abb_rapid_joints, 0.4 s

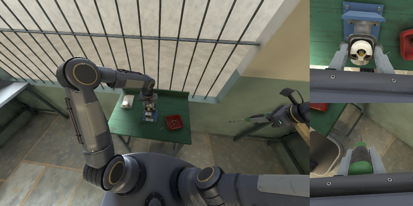R joints 41 0 1 97 11 68 -87, 368 -433 1093, 32 28 -90, 65 -76 0, 29. L joints -6 37 12 99 -33 55 37, 469 120 939, 0 0 -100, 0 -100 0, 49. Torso joints 528. Base. Head 9 52. Camera 47 11 1535, 61 10 -79, 15 -99 0
T_ROB_R: MoveAbsJ [41.4,-0.4,0.6,96.6,10.8,67.6,-86.9], vmax, fine, tool0;
T_ROB_R: g_MoveTo 28.8;
T_ROB_L: MoveAbsJ [-5.7,37.0,12.0,98.7,-32.9,55.4,37.4], vmax, fine, tool0;
T_ROB_L: g_MoveTo 49.0;
Set_torso [528.4];
Set_base [0.0,0.0,0.0];
Set_head [8.9,52.0];

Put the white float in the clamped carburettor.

T_ROB_R: MoveAbsJ [41.4,-0.4,0.6,96.6,10.9,67.7,-87.0], vmax, fine, tool0;
T_ROB_R: g_MoveTo 18.9;
T_ROB_L: MoveAbsJ [-6.5,34.4,13.2,97.5,-31.3,59.5,35.8], vmax, fine, tool0;
T_ROB_L: g_MoveTo 14.0;
Set_base [-0.1,-0.2,0.0];
